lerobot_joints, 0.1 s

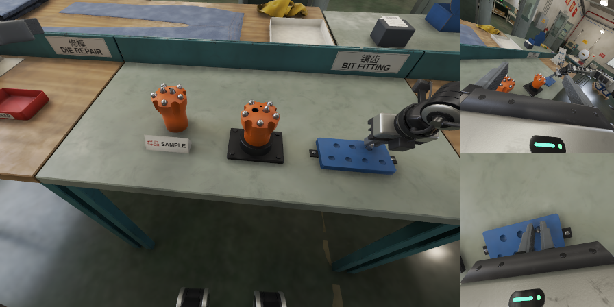R joints 80 71 -99 106 -119 56 52, 484 -355 40, 43 -4 -90, -10 -100 0, 13. L joints 15 36 34 116 -73 82 -17, 411 294 329, 56 -82 -7, -78 -56 27, 110. Torso joints 405. Base. Camera 115 3 450, 61 2 -79, 4 -100 0
{"right_j1.pos": 79.6, "right_j2.pos": 70.8, "right_j3.pos": -98.6, "right_j4.pos": 106.2, "right_j5.pos": -119.2, "right_j6.pos": 55.9, "right_j7.pos": 51.6, "right_grip.pos": 12, "left_j1.pos": 14.7, "left_j2.pos": 36.2, "left_j3.pos": 34.4, "left_j4.pos": 116.2, "left_j5.pos": -73.1, "left_j6.pos": 82.5, "left_j7.pos": -17.3, "left_grip.pos": 100, "t1.pos": 405.0, "forward.pos": 0.0, "left.pos": 0.0, "turn_left.pos": 0.0}

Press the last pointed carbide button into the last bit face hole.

{"right_j1.pos": 79.6, "right_j2.pos": 70.8, "right_j3.pos": -98.6, "right_j4.pos": 106.2, "right_j5.pos": -119.1, "right_j6.pos": 55.9, "right_j7.pos": 51.6, "right_grip.pos": 10, "left_j1.pos": 14.7, "left_j2.pos": 36.2, "left_j3.pos": 34.4, "left_j4.pos": 116.2, "left_j5.pos": -73.1, "left_j6.pos": 82.5, "left_j7.pos": -17.3, "left_grip.pos": 100, "t1.pos": 405.0, "forward.pos": 0.0, "left.pos": 0.0, "turn_left.pos": 0.0}
